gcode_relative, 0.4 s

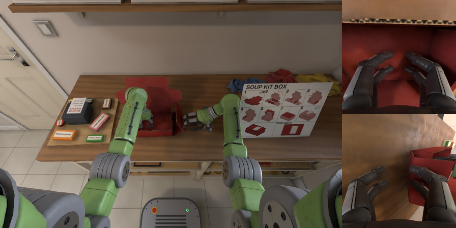R 516 -99 44, 0 67 -74, -3 74 67, 49, tips 19 -35 147, 18 30 145, -18 30 145, -18 -35 147. L 541 148 19, 7 1 -100, -2 100 1, 27, tips 18 23 147, 18 -20 147, -18 -21 147, -18 21 147. Base. Head 0 55. Camera 98 -5 745, 58 0 -82, 0 -100 0

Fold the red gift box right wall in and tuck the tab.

T1 G91 G1 X-0.6 Y24.5 Z3.9 A3.5 B0.2 C0.0 S58.3
T1 M100 (index) 0.0 3.1 0.8
T1 M100 (middle) 0.0 3.4 0.8
T2 G91 G1 X0.6 Y1.1 Z-0.5 A0.0 B0.0 C0.0 S49.6
T2 M100 (thumb) -0.2 -1.1 -0.9
T2 M100 (index) 0.0 -1.9 -0.2
M100 (base) 0.0 0.2 0.1
